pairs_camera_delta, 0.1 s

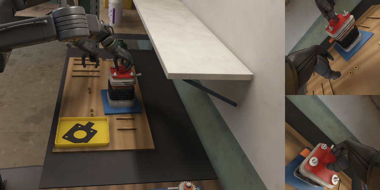R -90 -117 1202, -9 83 56, 98 -4 21, 25, tips 13 21 104, 20 58 106, 5 58 105, -9 36 47, -18 35 43. L -247 -140 1295, -10 84 54, -99 -4 -12, 27, tips 12 -10 105, 13 -63 105, 5 -37 63, -8 -34 55, -18 -33 50. Base. Camera 751, 10 -84 -54

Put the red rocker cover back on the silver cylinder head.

R: position x=-1 y=+1 z=+0 grip=-15 thumb thumb_x=+1 thumb_y=+6 thumb_z=-1 index index_x=+0 index_y=-3 index_z=-1 middle middle_x=+0 middle_y=-3 middle_z=-1 ring ring_x=+0 ring_y=-1 ring_z=-1 little little_x=+0 little_y=+0 little_z=+0 | L: position x=-8 y=+60 z=+10 rotation rx=-0.2 ry=+0.0 rz=+0.0 grip=-5 thumb thumb_x=+0 thumb_y=-2 thumb_z=+0 index index_x=+0 index_y=+2 index_z=+0 middle middle_x=+0 middle_y=+0 middle_z=+0 ring ring_x=+0 ring_y=+0 ring_z=+0 little little_x=+1 little_y=+0 little_z=-1 | base forward=+0 left=+0 turn_left=+0.0
